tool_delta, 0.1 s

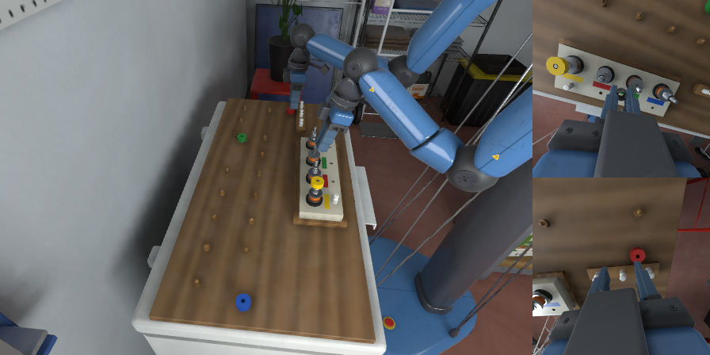R 112 566 995, -4 100 -1, 1 1 100, 46. L 163 507 671, -23 97 -1, -3 0 100, 16. Base. Camera 654, 2 69 73, 100 -2 0

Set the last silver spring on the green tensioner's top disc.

R504529516499497496500 L504530501499500500496
